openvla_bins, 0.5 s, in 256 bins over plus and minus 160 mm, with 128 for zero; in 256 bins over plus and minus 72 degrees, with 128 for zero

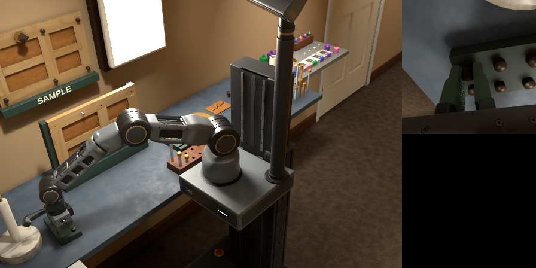R -479 337 1512, 5 83 56, -62 -41 67, 14. Base. Camera 1964, -5 -83 -56

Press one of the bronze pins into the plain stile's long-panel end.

126 90 132 148 115 118 0 128 128 128
